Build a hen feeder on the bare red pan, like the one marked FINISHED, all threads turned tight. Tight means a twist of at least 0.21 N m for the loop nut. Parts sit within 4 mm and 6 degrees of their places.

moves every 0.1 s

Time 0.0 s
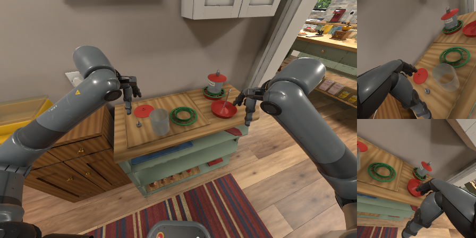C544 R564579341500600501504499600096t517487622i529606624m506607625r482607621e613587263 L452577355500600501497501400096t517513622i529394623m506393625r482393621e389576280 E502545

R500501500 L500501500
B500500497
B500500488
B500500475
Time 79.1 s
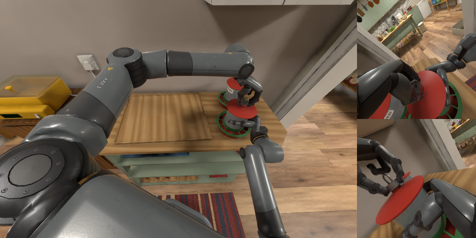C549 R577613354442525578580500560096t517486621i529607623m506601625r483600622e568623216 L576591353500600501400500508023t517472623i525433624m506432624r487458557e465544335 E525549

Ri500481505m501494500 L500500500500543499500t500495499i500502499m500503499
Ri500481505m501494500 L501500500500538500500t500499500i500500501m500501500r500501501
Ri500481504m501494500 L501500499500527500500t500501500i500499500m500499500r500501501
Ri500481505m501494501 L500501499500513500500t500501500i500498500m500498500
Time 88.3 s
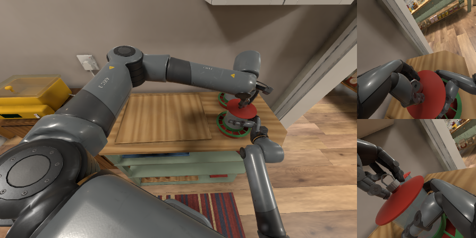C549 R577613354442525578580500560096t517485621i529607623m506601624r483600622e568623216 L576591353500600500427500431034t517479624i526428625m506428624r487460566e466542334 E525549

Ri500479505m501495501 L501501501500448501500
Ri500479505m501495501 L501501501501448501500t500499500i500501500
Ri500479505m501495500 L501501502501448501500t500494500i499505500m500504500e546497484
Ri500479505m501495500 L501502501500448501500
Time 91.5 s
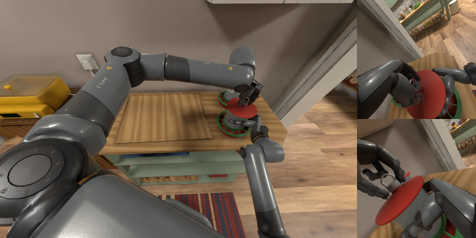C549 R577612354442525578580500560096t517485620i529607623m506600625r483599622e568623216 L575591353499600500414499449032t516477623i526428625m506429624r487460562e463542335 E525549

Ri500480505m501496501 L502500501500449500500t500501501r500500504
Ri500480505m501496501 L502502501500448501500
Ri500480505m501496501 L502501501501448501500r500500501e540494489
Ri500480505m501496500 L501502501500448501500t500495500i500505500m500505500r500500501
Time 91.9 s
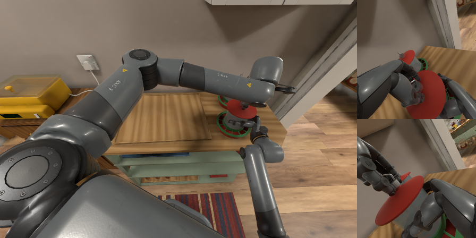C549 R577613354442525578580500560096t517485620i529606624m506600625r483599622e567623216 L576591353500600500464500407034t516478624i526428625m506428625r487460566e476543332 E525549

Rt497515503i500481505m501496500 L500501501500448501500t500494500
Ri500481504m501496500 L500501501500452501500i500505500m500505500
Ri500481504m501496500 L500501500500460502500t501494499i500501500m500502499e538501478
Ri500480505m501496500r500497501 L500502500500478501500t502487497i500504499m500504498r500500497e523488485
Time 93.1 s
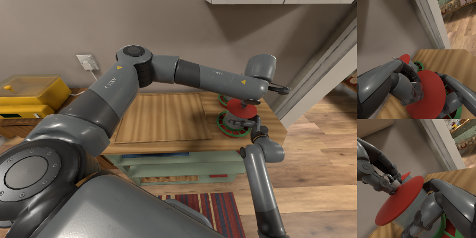C549 R577612354442525578580500560096t516485620i529606623m506600625r483600622e567623216 L576591353499600500440499420021t518472623i525435624m506433624r487459559e469541334 E525549

Ri500480504m501496500 L499500500500551499500
Ri500481504m501497500 L500500500500549499500t499487497i500505499r500499498
Ri500482504m501497500r500498500 L500500501500547498500
Ri500482504m501497500 L500500501499545498500r500499499
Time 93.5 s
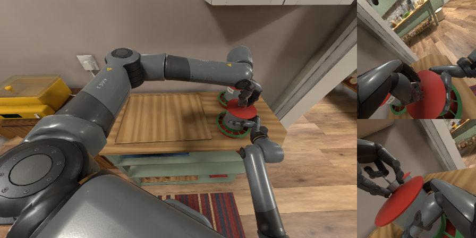C549 R577613354442525578580500560096t516484620i529605624m506599625r483598622e567623216 L576591353499600501404499472022t517472623i525435624m506433624r487458557e462544335 E525549

Ri500482504m501497500 L501500501499546499500t500487497m500507498
Ri500482504m501497500 L501500501500547499500t500490497i500503499m500506498
Ri500482504m501497500r500497501 L501500501500542499500t500496499i500501500m500502499
Ri500482504m501497500 L501500501499535499500t499500500i500499500m500499500
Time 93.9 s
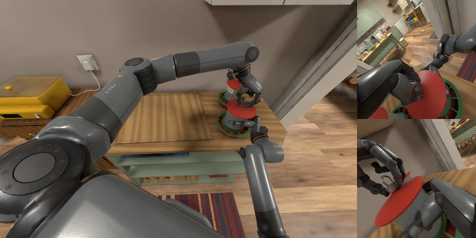C549 R577613354442525578580500560096t516483620i529605624m506599625r483598622e567623216 L575591353500600501407499538022t517473623i525435624m506433624r486458556e472549333 E525549

Ri500482504m501497500r500498500 L501500500499522499500t499501500i500499500
Ri500482504m501497500 Lt499501500i500498500m500498500
Ri500482504m501497500 L501500500500502500500t499501500i500498500m500497500
Ri500482504m501497500r500497501 Lt499503500i500496500m500496500
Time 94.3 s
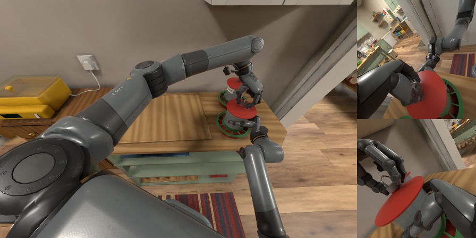C549 R577613354442525578580500560096t516483620i529605624m506599625r483598622e567623216 L575591353500600500420500560027t517476624i525432624m506431624r486458556e479550331 E525549

Ri501482504m501497500r500497501 Li500498500
Ri501482504m501497500r500497501 Lt500502499m500499500
Rt499517503i501482504m501497500r499498500 Lt500500499
Ri501482504m501497500r499499500 L500502500500496500500r500501501e494494503
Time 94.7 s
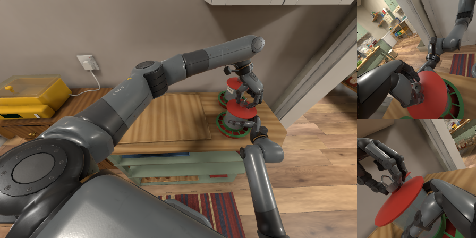C549 R576613354442525578580500560096t516484620i529605624m506599625r483598622e567623216 L576591353500600500420500560032t517478623i526430624m506428624r486458557e479550331 E525549

Ri501482504m501497500r499498500 L500502500500484500500t500501500i500499500r500501505
Ri501482504m501497500r499497501 L500501501500472501500r500501505
Ri501482504m501497500r499497501 L499502500500462501500i500499500
Ri501482504m501497500r499498501 L500502500500456500500i500499500m500499500r500501504
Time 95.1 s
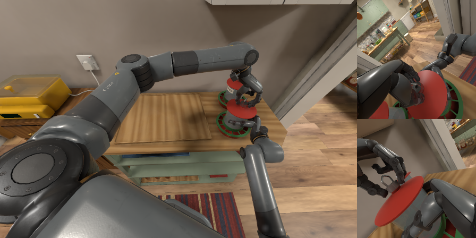C549 R577613354442525578580500560096t516484620i529605624m506599625r483598622e568623216 L576591353499600501402499519033t517479623i526429624m506428624r487459562e469547334 E525549

Ri501483504m501497500r499499500 L500501499500455499500r500501504
Ri501483504m501497500r499499500 L501502499499455500500r500501504e487489501
Ri501483504m501497500r499499500 L501502499499454500500i500499500e497497500
Ri501483504m501497500r499498500 L501502500500452500500
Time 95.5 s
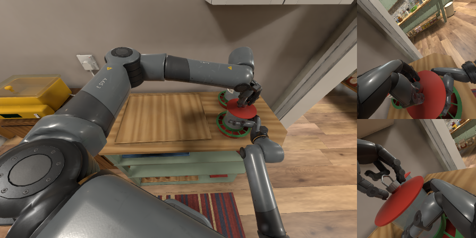C549 R576612354442525578580500560096t517484620i529605624m506599625r483599622e567623216 L576591353500600500412499453034t517479623i526428624m506428624r487460566e462542335 E525549

Ri501483504m501497500r499498500 L501501501500450500500
Ri501483504m501497500r499498500 L502501501500450501500
Ri501483504m501497500r499498500 L501502501500451501500
Ri501483504m501497500r499497501 L501501501501451501500t500498500i500502500m500503500
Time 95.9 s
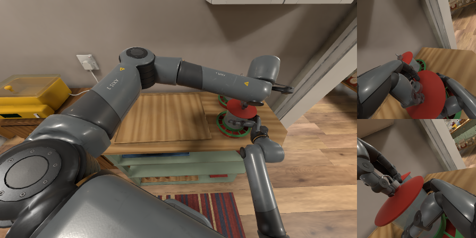C549 R576612354442525578580500560096t516484620i529605624m506599625r483598622e567623216 L576591353500600499457500410035t517479623i526428624m506428624r487460566e472542333 E525549

Ri501483504m501497500r499497501 L501501501500450501500t500496500i500504500m500505500e545496485
Ri501483504m501497500r499498501 L501502501500451501500
Ri501483504m501497500r499499500 L500501501500458501500t500496500i500504500m500504500
Ri501483504m501497500r499499500 L499502500500470502500i500503500
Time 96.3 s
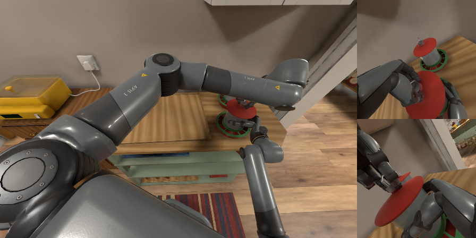C549 R576613354442525578580500560096t516484620i529605624m506599625r483598622e567623216 L576591354501600500530500404026t517475623i525433624m506432625r487460566e489543326 E525549

Ri501483504m501497500r499499500 L499501500500494501500t500497500m500500499
Ri501483504m501497500r499498500 L500501499500518500500t501490498i500504499m500506498r500500499
Ri501483504m501497500r499498500 L499501500500535500500t502479493i499509497m500512495r500500497e467492516
Ri501484504m501497500r499498500 L499501500500545500500t502475491i499511496m500514495
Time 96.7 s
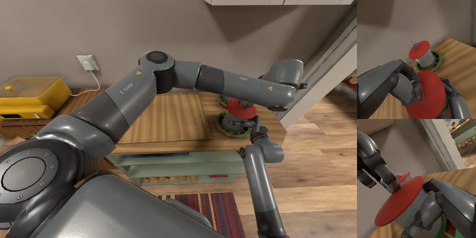C549 R576613354442525578580500560096t516484620i529605624m506599625r483598622e567623216 L576591353500600501499501400020t518472623i525435624m506433624r487460564e485543328 E525549

Ri501484504m501497500r499498500 L499501500499549500500t501479493i499509498m500512496r500500497
Ri501484504m501497500r499497501 L499501500499549500500r500500497e460499512
Ri501484504m501497500r499497501e501500500 L499501500500549499500t501482494i499508498r500500497
Ri501484504m501497500r499497501 L499501501500549499500t500484495i500506498m500509497r500500497
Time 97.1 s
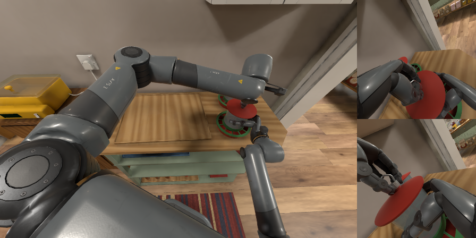C549 R576613354442525578580500560096t516484620i529605624m506599625r483598622e568624216 L576591353499600501433500426020t518472623i525436624m506434624r487460561e469542334 E525549

Ri501484504m501497500r499498500 L499501501499550499500t500487497i500505499m500508498r500500497
Rt499517504i501484504m501497500r499499500 L499501501499549499500t499489497i500503499m500507498r500499498
Ri501484504m501497500r499498500 L500501502499547499500t499490497r500499498
Ri501484504m501497500r499498500 L500501502500546499500t499492498i500502499m500506498r500499499
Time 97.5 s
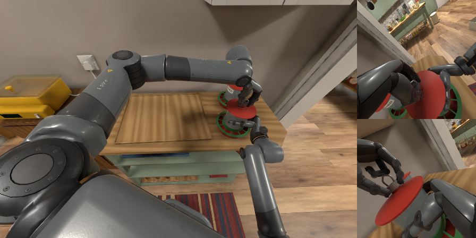C549 R576613354442525578580500560096t517484620i529606623m506600625r483599622e568623216 L576591353499600500401499487021t518473623i525435624m506434625r487459558e463545335 E525549

Ri501484504m501496500r499497501 L500500502500546499500m500505498r500499499
Ri501483504m501496500r499496501 L500500502499546499500t498492499r500499499
Ri501483504m501496500r499496501 L501500501499542499500t499497499i500501500m500502499
Rt498516503i501482505m501495501r499497501 L501501500499535499500t499500500i500501500m500499500r500501501
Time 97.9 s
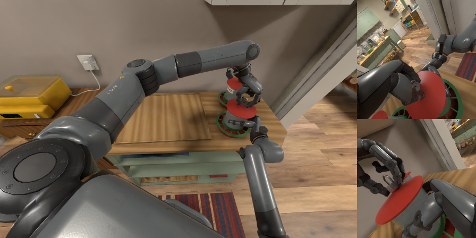C549 R576613354442525578580500560096t517484621i529607623m506601624r483600622e568623216 L575591353500600501412500548023t519474623i525435624m506434624r487458557e472550333 E525549

Rt498515503i501483505m501495501r499497501 L501501500499514500500t499501499i500499500r500501501
Rt497511501i501485504m501496500r499498500e500500500 L501501500500488500500t498501500i500498500m500498500e489493503
Rt497509501i501485504m501496500r499498500 L501501500500468501500t498501500i500497500m500498500
R500504500t497508501i501486504m501496500r499498500 L500501500499459500500t499502500i500496500m500496500
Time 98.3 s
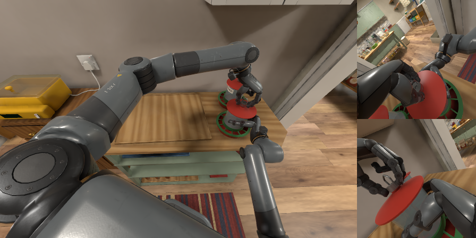C549 R577613354442525578580500560096t517485620i529606623m506600624r483600622e567623216 L576591353499600501404499527028t518476624i525432624m506431625r487459558e470548334 E525549

Rt498513502i501483504m501496500r499497500 L501502499499456500500i500498500m500497500
Rt498516503i501483504m501496500r499497501 L501502499500455500500i500498500r500500501
Ri501483504m501496500r499497501 L501502499500454500500t499501500i500498500m500499500r500501505e491501501
Ri501483504m501496500r499497500 L501502499499451500500r500501506e503517501
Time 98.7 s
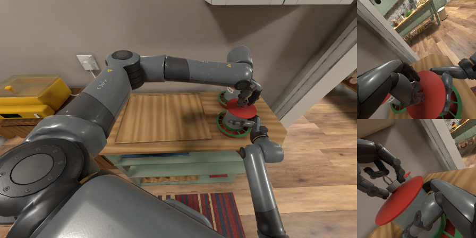C549 R576612354442525578580500560096t517485621i529606623m506600624r483599622e567623216 L576591353500600500408500461032t518478623i526429624m506428625r487460561e462544335 E525549

Ri501483505m501496501r499498500 L501502501499448501500r500501506
Ri501483505m501496501r499498500 L502501502500446501500i500499501r500500504
Ri501483504m501495500r499496501 L501502501501446501500
Ri501483504m501494500r499495501 L501501501501452501500r500499502e536495491
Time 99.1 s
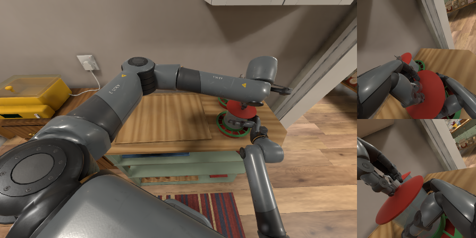C549 R576613354442525577580500560096t517486621i529608623m506601624r483600622e568623216 L576591353501600500461500408033t517478623i526428625m506428625r487460566e472548334 E525549

Rt497514502i501482504m501494500r499495501 L501502501500462501500
Ri501482505m501494501r499496501 L500501501500478501500
Ri501482505m501495501r499496501 L500502501500492501500
Ri501482504m501494500r499496501
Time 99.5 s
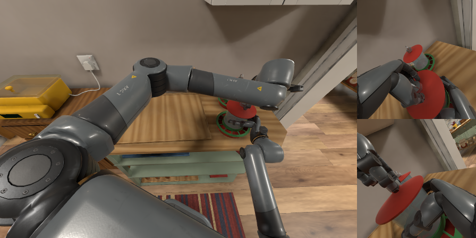C549 R576613354442525577580500560096t517486621i529607623m506601625r483600622e568623216 L576591353500600500488500401033t517478623i526428625m506428625r487459567e480548331 E525549

Ri501482504m501494500r499496501
Ri501482504m501494500r499496501 Lt500498500i500503500m500502500
Ri501482505m501495501r499497501 L498501502t500495500i499506500m500505500
Ri501482505m501495501r499497501 L496500503i499506500m500505500
Ri501482505m501494500r499497501 L496500503t500496500i499506500m500505500
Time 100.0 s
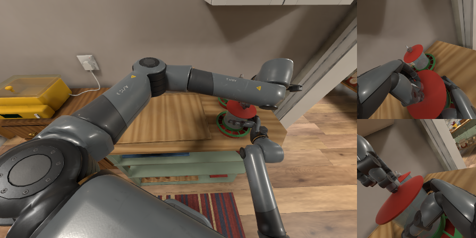C549 R576613354442525577580500560096t517486621i529607623m506601625r483600622e568623216 L575591354500600500488500401026t517475623i525432625m506432625r487459567e480548331 E525549

Rt497514502i501482504m501494500r499497501 Lt500501500i500501499m500505500
Ri501482504m501494500r499497501 Li500501499m500505500
Ri501482504m501495500r499497501 Lt500494499i499507499m500502499
Ri501482505m501495501r499498500 Lt501480495i499513497m500507497r500500497
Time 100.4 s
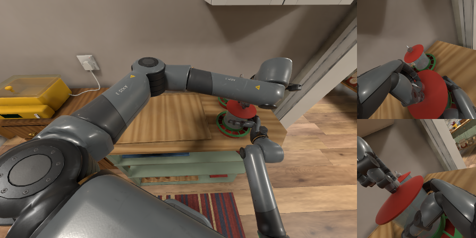C549 R576613354442525577580500560096t517485621i529607623m506601624r483600623e568623216 L575591354500600500488500401025t517476624i525433625m506436625r487459567e479548331 E525549

Ri501482505m501495501r499498500 L500502500500501500500t502471491i499518495m500511495
Ri501482505m501494501r499498500 L500502500500513500500t503469488i498519493m500512494r500500497
Ri501482504m501494500r499496501 L500502501500527500500t503467487i498521493m500513494r500500497
Ri501482504m501494500r499496501 L499501501499539500500t503466485i498522492m500513493r500500497e468497509
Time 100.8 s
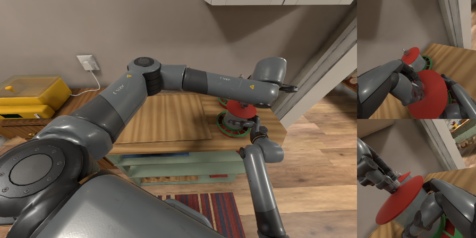C549 R576613354442525577580500560096t517486621i529606624m506601625r483601622e567623216 L575591354500600500469500405021t518473623i525433625m506437624r487459563e475548333 E525549

Ri501483504m501494500r499496501 L500501500499547499500t503466486m500513494r500500497
Ri501483504m501493501r499495501 L500501500500551499500r500500497
Rt497508501i502488503m501495500r499498500 L500501500500550499500e477499504
Rt497504500i502491503m501497501r499500500 L500501500500540499500r500499497
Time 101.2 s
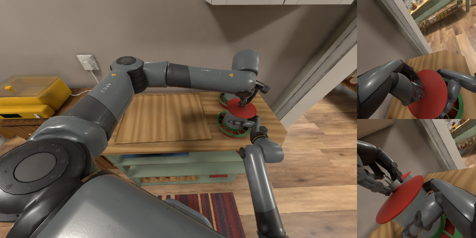C549 R576613354442526578580500560096t517487621i529605624m506602624r483601622e567623216 L575591354500600500420500440020t519472623i525432625m506437624r487459560e463548335 E525549

Ri502489503m501497500r499499500 L500501499500528499500
Rt497512502i501484504m501494501r500497500 L500501499500515500500
Rt497518503i501482504m501494500r500499500 L501501498499506500500t503469487i498524491r500499499
Ri501484503m501495500r499499500
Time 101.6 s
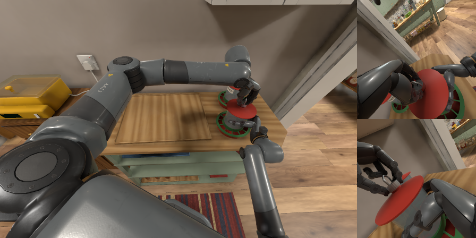C549 R576613354442525578580500560096t517485620i529603624m506600625r483600622e567623216 L575591355500600501404500471017t516470623i525432625m506440623r487458557e461549335 E525549

Ri501485503m501495500r499499500
Ri501486503m501495500r499498500 L501501497500501500500i498525491m500509496
Ri501486503m501494501r499498500 L501500497500507500500
Ri501485504m501493501r499497500 L501500497500515500500
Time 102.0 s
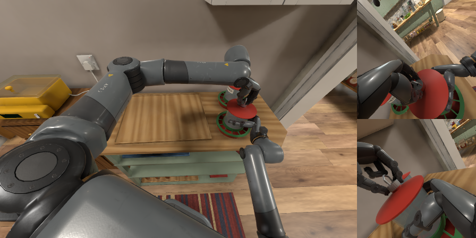C549 R576613353442525578580500560096t517487621i529604624m506602624r483601621e567624216 L575591355500600501403501474017t516470623i525432625m506440623r486457557e461549335 E525549

Ri501485504m501493501r500496501 L501501497499516500500
Rt497513502i502485504m501493501r500497501 L501501497499513500500
Rt497510501i502486504m501495501r499498501 L501501496500509500500
Rt497508501i502486504m501496501r499499500
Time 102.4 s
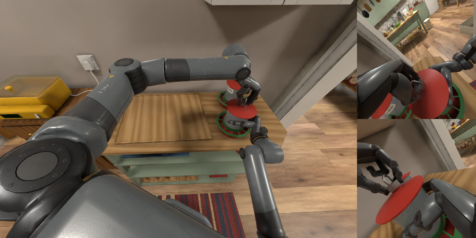C549 R576613353442525578580500559096t516485621i529608623m506602625r483601622e567624215 L575591355501600501400501491016t517470623i525432626m506442623r486457557e462550335 E525549

Rt497508501i502487504m501497500r499499500 L500501496499502501500m500506496
Rt497514502i501484504m501496500r499499500
Rt497518503i501481504m501496500r500499500
Ri501483504m501496500 Lt502476491i498522493m500504499
Ri501483504m501496500r500498500 Lt501490497i499508498m500501499
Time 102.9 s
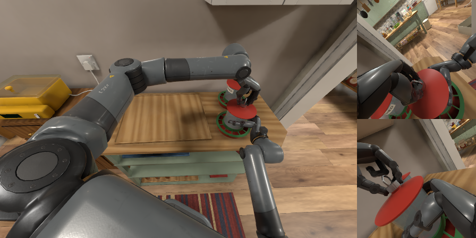C549 R576613354443525578581500559096t516484620i529606624m506600625r483600622e567624216 L575591355500600500400500492016t517470623i525431626m506442622r486457557e462550335 E525549

Ri501483504m501496500r499498500 Lt500501500i500499500m500499500
Ri501483504m501496500r499498500 Lt500501500i500499500m500499500
Ri501483504m501496500r499498500 Lt500502500i500499500m500499500
Rt498518503i501483504m501495500r499497500 Lt500502500i500499500m500498500
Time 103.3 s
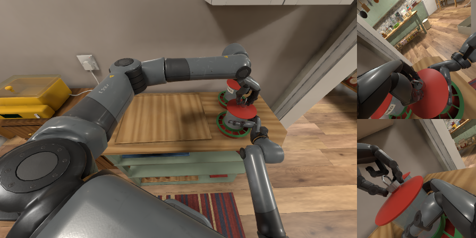C549 R577613353442525578580500560096t516484621i529606623m506601625r483600621e567623216 L574591355500600500400500492021t518471623i526428626m506440622r486457557e462550335 E525549

Ri501483504m501495500r499497500 Lt500505500i500497499m500493500r500500501
Ri501483505m501495501r499497501 Lt500506501i500497499m500488501r500501505
Rt498517503i501483505m501495501r500496501 Lt499505501i500498499m500486502r500502506
Rt497513502i501485504m501495500r499497501 Li500501500m500489502r500502507
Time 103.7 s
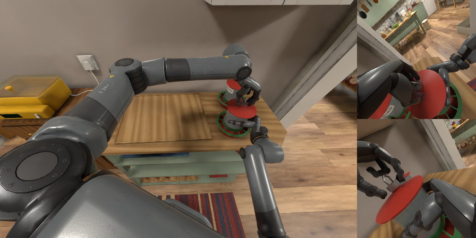C549 R576613354442525578580500560096t517486621i529607623m506602625r483601621e567623216 L575591354500600500400500493035t517477623i526425625m506427624r487459562e463550335 E525549

Rt497511501i501485504m501495500r499497501 Li500502500m500496501r500501505
Rt497510501i501485504m501495500r499497501 L502502499t500501500i500502500m500502500
Rt497508501i501486504m501496500r499498500 L503502497t500497500i500503500m500502500r500500502
Rt497514503i501483505m501495501r499498500 Lt500495500i499506500m500505500
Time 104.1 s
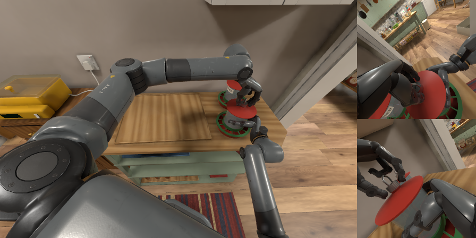C549 R577613354442525578580500559096t516485620i529606623m506601625r483599622e567623216 L576591353500600500400500493033t517477624i526428625m506426624r487460566e463550335 E525549

Rt497516503i501483505m501495501r499497500 L501501499i499506500m500505500
Ri501484504m501496500r499497501 Lt500499500i499506500m500505500
Ri501484504m501496500r499497501 Lt500501500i499506500m500505500
Ri501484504m501496500r499497501 Li500502500m500505500
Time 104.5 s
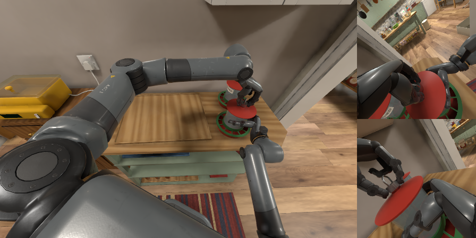C549 R576613354442525578580500560096t516485620i529606624m506600625r483599622e567623216 L576591353500600500400500493026t516476624i525435625m506433625r487460567e463550335 E525549

Rt498517503i501484504m501496500r499498500 Lt500499500i500503499m500501500
Ri501484504m501496500r499498500 Lt501486497i499508498m500504498r500500499
Ri501484504m501496500r499498500 Lt503475492i499513496m500509496r500500497
Ri501484504m501496500r499497500 Lt503473491i499514495m500511495
Ri501484504m501496500r499497501 L500501500i499515496m500511496r500500497
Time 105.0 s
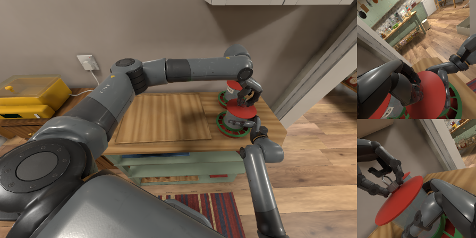C549 R576613354442525578580500560096t516485621i529606623m506601625r483599621e567623216 L576591353500600500400500493022t516473623i525436625m506434624r487460564e463550335 E525549

Ri501484504m501495500r499496501 Lt504472490i499516494m500513495r500500497
Ri501483504r499496501 Lt504475492i499514495m500511496r500500497
Ri501483504r499497501 Lr500500497
Ri501483504r499497501 Lr500500497
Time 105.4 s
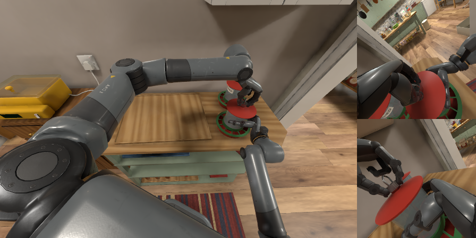C549 R576613354442525577580500560096t516485621i529607623m506601625r483600622e568623216 L576591353500600500400500493021t516473623i525437625m506434624r487460560e463550335 E525549

Rt498516502i501483504r499497501
Rt498511502i502486504m501496501r499498500 L500501500500501500500r500499498
Rt498508501i502488503m501497500r499499500 L500501500500513500500
Rt498514502i502484504m501495500r499498500 L500501500500526500500
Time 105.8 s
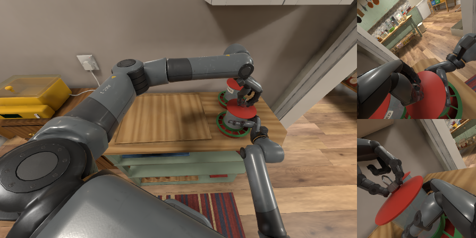C549 R576613354442525577580500560096t516485620i529606623m506601625r483600622e568623216 L576591353500600500400500506021t518473623i525437625m506434624r487459558e464550335 E525549

Rt498516503i501484504m501495500r499497501 L500501500500529499500r500499499
Rt498516503i501484504m501495500r499497501 L500501500500524499500t501472490i499515495m500513495e515500497
Ri502484504m501496500r499497501 L500501501500514500500t501469488i499515495m500514494r500499499
Ri502484504r499498500 Lt501466486i499516494m500515493
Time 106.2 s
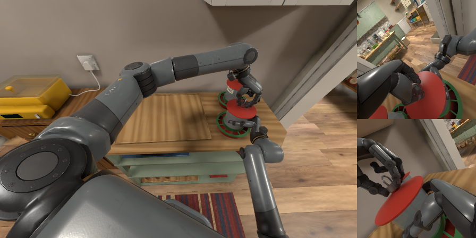C549 R577613354442525578580500560096t516485620i529606623m506600625r483599622e567623216 L575592353500600500406500534018t520472623i525439624m506435624r486458557e470552334 E525549

Ri502484504m501496501r499498500 Lt500466486
Ri502484504m501496501r499498500
Ri502484504m501496500r499498500 Lt499473489i499513495m500512495
Ri502484504m501496500r499497500 L501501503t499489497i500505498m500505498
Ri502485504m501496500r499497501 L500500505t500501500i500499500m500499500
Ri502485504m501496500r499497501 Lt500501500i500499500
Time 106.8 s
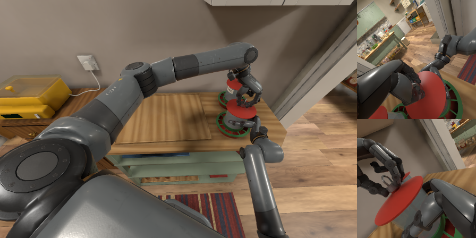C549 R577613354442525578580500560096t516485620i529606623m506600625r483599622e567623216 L575591353500600499406500535021t521473623i525437624m506434624r486458557e470552334 E525549

Ri502485504m501496500r499497501 L500501504501498500500t499501500i500499500m500498500
Ri502485504m501496500r499498500 L500501503500489500500t499501500i500499500m500498500
Ri502485504m501496500r499498500 L499501502500477500500t499504500i500495500m500495500r500500501
Ri502485504m501496500r499498500 L499502501500465501500t497505500i501493500r500501505
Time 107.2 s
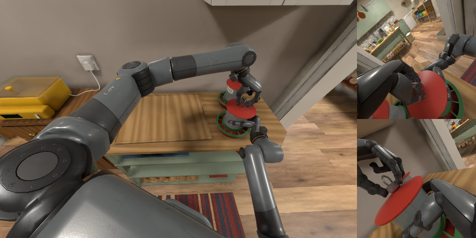C549 R576613354442525578580500560096t516485620i529605624m506600625r483599622e567623216 L575591354500600500402500518027t520476624i525433625m506431624r486458557e467551334 E525549

Ri502485504m501496500r499497501 L500502500500458501500t496497500i500499500m500502501r500502510
Ri502485503m501496500r499497501 L501501499500461500500t497494500i500501500
Ri502485503m501496500r499497501 L501501499500469499500i500501500m500504500e495490501
Ri502485503m501496500r499498500e501501500 L501502500500481500500t500499500i500499500m500506500
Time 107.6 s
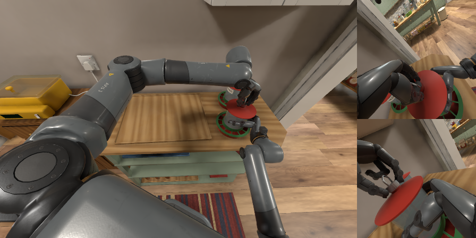C549 R577614354442525578580500560096t516484620i529606624m506600625r483599622e567623216 L575592354500600500407500464026t516475624i526431625m506433625r487460566e462548335 E525549

Ri502485504m501496500r499498500 L501502500500493500500
Ri502485504m501496500r499498500 Lm500502500
Ri502485504m501496500r499497501 Lt502485496i499507498m500504497r500500499
Ri502486503m501496500r499497501 Lt503471491i499513497m500510495r500500497
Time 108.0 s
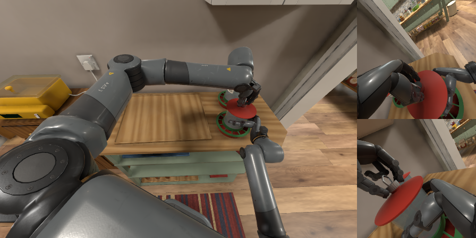C549 R577613354442525578580500560096t516484620i529605624m506600625r483599622e567623216 L575591354500600500409500459025t516475624i525431624m506435625r487460566e462547335 E525549

Ri502486503m501496500r499497501 Lt505462484i499517494m500516492
Ri502486503m501496500r499498500 L501500500t505464485i499515495r500500497
Ri502485504m501496500r499498500 Lm500517492r500500497
Rt498516503i502485504m501496500r499498500 Lr500500497
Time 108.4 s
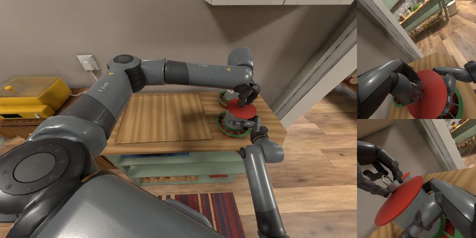C549 R577613354442525578580500560096t516484620i529606624m506600625r483599622e568623216 L575591354500600500409500459021t515472623i525434624m506435624r487459562e462547335 E525549

Ri502485504m501496500r499497501 Lr500500497
Ri502486503m501496500r499497501 L501500500500501500500
Ri502486503r499497501 L501500500500514500500r500499497
Ri502486503r499498500 L501500500500528500500
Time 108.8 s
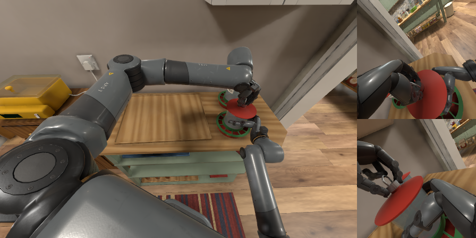C549 R577613354442525578580500560096t516484620i529606624m506600625r483599622e568623216 L575591354499600500406500466020t514471623i525433624m506436624r487459559e462547335 E525549

Ri502486503r499498500 L501500499500531499500
Ri502486504r499498500 L501500498500526499500t506467486i499517495m500514493r500499499
Ri502485504r499497501 L501500497499515500500e505498500
Ri502485504m501495501r499496501 L501500497499506500500
